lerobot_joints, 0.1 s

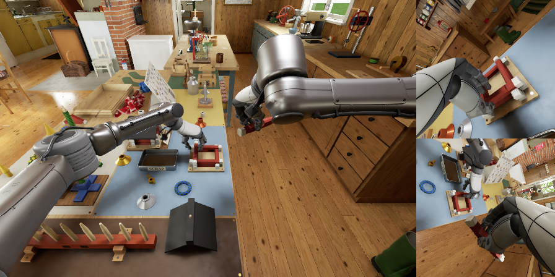R joints 87 59 -68 131 63 -87 48, 596 -131 342, 16 -37 -91, 82 57 -9, 13, tips 16 36 134, 25 66 135, 7 64 135, -11 46 60. L joints 72 30 -66 59 103 -52 -60, 798 63 82, 21 -2 -98, -6 100 -3, 27, tips 15 -29 134, 25 -73 136, 7 -72 136, -11 -44 70. Torso joints 714. Base. Head 0 38. Camera 143 -1 645, 79 0 -62, 0 -100 0
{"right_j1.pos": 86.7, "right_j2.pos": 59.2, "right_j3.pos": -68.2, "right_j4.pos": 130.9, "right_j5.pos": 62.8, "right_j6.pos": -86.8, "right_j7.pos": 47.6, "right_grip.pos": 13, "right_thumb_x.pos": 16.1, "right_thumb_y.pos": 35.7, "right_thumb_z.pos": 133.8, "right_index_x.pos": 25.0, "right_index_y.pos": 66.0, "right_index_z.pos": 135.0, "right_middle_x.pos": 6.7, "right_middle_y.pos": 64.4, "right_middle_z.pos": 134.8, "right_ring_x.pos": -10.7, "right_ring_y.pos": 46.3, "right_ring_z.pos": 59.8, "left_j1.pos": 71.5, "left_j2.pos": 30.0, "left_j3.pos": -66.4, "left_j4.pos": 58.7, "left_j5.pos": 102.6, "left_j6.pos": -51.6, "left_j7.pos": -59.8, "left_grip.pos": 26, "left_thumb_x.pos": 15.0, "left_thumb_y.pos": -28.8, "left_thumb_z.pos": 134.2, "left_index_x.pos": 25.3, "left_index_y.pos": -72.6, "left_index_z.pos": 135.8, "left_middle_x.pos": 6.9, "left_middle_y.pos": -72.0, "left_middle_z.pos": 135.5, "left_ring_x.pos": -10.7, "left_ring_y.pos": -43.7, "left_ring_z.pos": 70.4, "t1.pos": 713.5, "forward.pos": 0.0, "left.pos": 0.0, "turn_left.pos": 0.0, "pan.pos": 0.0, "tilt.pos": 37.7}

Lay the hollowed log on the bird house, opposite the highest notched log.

{"right_j1.pos": 82.4, "right_j2.pos": 57.8, "right_j3.pos": -69.7, "right_j4.pos": 127.4, "right_j5.pos": 57.7, "right_j6.pos": -78.5, "right_j7.pos": 39.0, "right_grip.pos": 0, "right_thumb_x.pos": 19.1, "right_thumb_y.pos": 52.7, "right_thumb_z.pos": 128.3, "right_index_x.pos": 24.0, "right_index_y.pos": 58.9, "right_index_z.pos": 133.0, "right_middle_x.pos": 5.9, "right_middle_y.pos": 56.7, "right_middle_z.pos": 131.1, "right_ring_x.pos": -10.6, "right_ring_y.pos": 45.5, "right_ring_z.pos": 60.4, "left_j1.pos": 73.3, "left_j2.pos": 36.5, "left_j3.pos": -68.5, "left_j4.pos": 65.7, "left_j5.pos": 102.6, "left_j6.pos": -50.2, "left_j7.pos": -50.8, "left_grip.pos": 27, "left_thumb_x.pos": 15.0, "left_thumb_y.pos": -28.8, "left_thumb_z.pos": 134.2, "left_index_x.pos": 25.2, "left_index_y.pos": -72.6, "left_index_z.pos": 135.8, "left_middle_x.pos": 6.4, "left_middle_y.pos": -71.9, "left_middle_z.pos": 135.5, "left_ring_x.pos": -10.7, "left_ring_y.pos": -43.2, "left_ring_z.pos": 70.9, "t1.pos": 713.6, "forward.pos": 0.0, "left.pos": 0.1, "turn_left.pos": 0.0, "pan.pos": -0.1, "tilt.pos": 37.8}
